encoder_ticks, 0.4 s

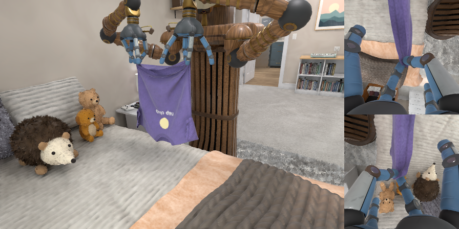R joints 49 110 -58 117 115 -105 110, 536 -156 493, 15 0 -99, 82 -57 12, 0, tips 0 -25 178, 116 0 177, 0 -6 176, -115 0 177. L joints 52 112 -57 120 119 -102 123, 506 157 494, 14 0 -99, -69 -71 -10, 0, tips 0 18 178, 116 0 177, 0 -1 178, -116 0 177. Torso joints 258. Base. Camera 1304 660 618, -74 -56 -37, -59 81 -7
2607,3301,1386,3376,3355,857,3305,0,0,-25,178,116,0,177,0,-6,176,-115,0,177,2640,3323,1402,3418,3396,882,3452,0,0,18,178,116,0,177,0,-1,178,-116,0,177,258,0,0,2048

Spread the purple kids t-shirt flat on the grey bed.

2629,3313,1427,3446,3410,868,3391,0,0,-15,172,116,0,178,0,-16,170,-116,0,177,2667,3321,1448,3477,3436,879,3475,0,0,9,173,116,0,177,0,15,167,-115,0,177,258,0,0,2048
